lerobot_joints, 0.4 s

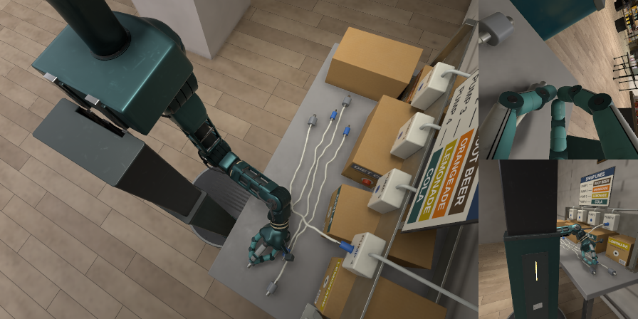R joints 100 3 95 -38 -65 142, -167 -323 69, -85 22 -49, -2 90 44, 5, tips 0 -11 153, 6 4 152, -11 7 152. Torso joints 716. Base. Camera -120 -365 1028, 23 26 -94, 50 -86 -11
{"j1.pos": 99.6, "j2.pos": 2.5, "j3.pos": 95.2, "j4.pos": -38.1, "j5.pos": -65.2, "j6.pos": 142.0, "grip.pos": 3, "thumb_x.pos": 0.0, "thumb_y.pos": -11.4, "thumb_z.pos": 153.0, "index_x.pos": 6.4, "index_y.pos": 3.7, "index_z.pos": 152.3, "middle_x.pos": -11.3, "middle_y.pos": 6.5, "middle_z.pos": 152.4, "t1.pos": 715.9, "forward.pos": 0.0, "left.pos": 0.0, "turn_left.pos": 0.0}

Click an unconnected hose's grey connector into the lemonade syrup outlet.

{"j1.pos": 95.8, "j2.pos": 1.3, "j3.pos": 97.1, "j4.pos": -38.4, "j5.pos": -66.5, "j6.pos": 142.2, "grip.pos": 33, "thumb_x.pos": 0.0, "thumb_y.pos": -32.9, "thumb_z.pos": 152.1, "index_x.pos": 28.2, "index_y.pos": 16.6, "index_z.pos": 152.2, "middle_x.pos": -28.4, "middle_y.pos": 16.3, "middle_z.pos": 152.2, "t1.pos": 715.9, "forward.pos": 0.0, "left.pos": 0.0, "turn_left.pos": 0.0}
